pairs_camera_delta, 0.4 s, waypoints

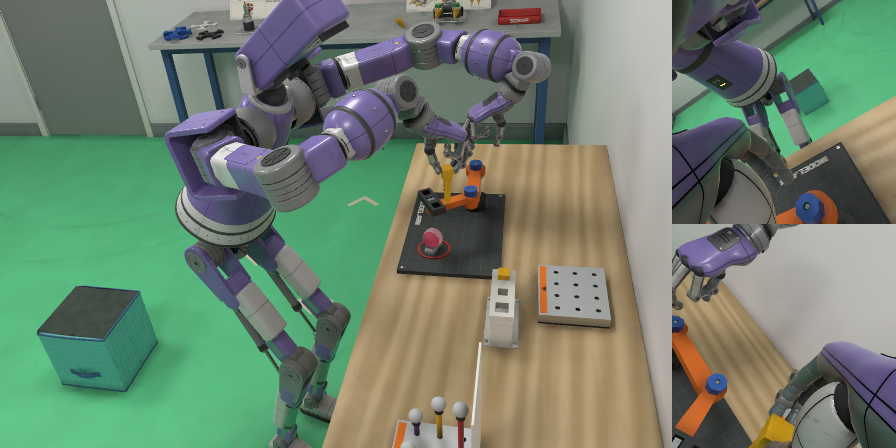R 238 -123 1386, 12 82 56, 97 -22 10, 18, tips 15 29 124, 24 62 126, 6 63 125, -10 42 56. L 370 -204 1619, 12 83 55, 98 -3 -17, 44, tips 15 -17 124, 24 -77 125, 6 -77 125, -10 -40 66. Base. Camera 970, -12 -83 -55

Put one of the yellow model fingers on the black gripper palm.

R: position x=-17 y=-9 z=+38 rotation rx=-0.2 ry=-3.2 rz=-1.9 grip=-15 thumb thumb_x=+2 thumb_y=+22 thumb_z=-8 index index_x=-2 index_y=-14 index_z=-5 middle middle_x=+0 middle_y=-9 middle_z=-4 ring ring_x=+0 ring_y=+0 ring_z=+0 | L: position x=+0 y=+0 z=+0 grip=-1 thumb thumb_x=+0 thumb_y=+0 thumb_z=+0 index index_x=-1 index_y=+0 index_z=+0 middle middle_x=+0 middle_y=+0 middle_z=+0 ring ring_x=+0 ring_y=+0 ring_z=+0 | base forward=+0 left=+0 turn_left=+0.0
